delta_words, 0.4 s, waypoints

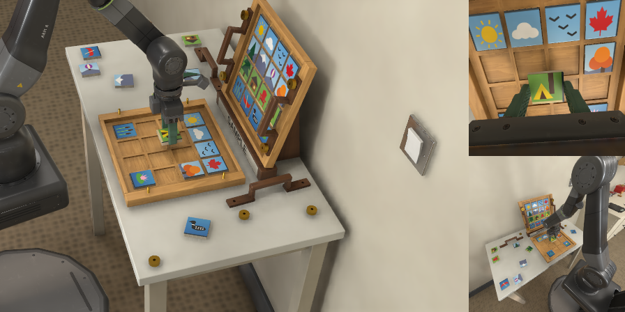R -76 1135 1327, 4 100 -1, 33 -2 -94, 53. Base. Camera 2019, 5 67 74, 100 -8 0

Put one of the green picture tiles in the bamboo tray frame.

R right 5 down 6 near 93 tipnear 1 tipright 1 close 10 B500500500
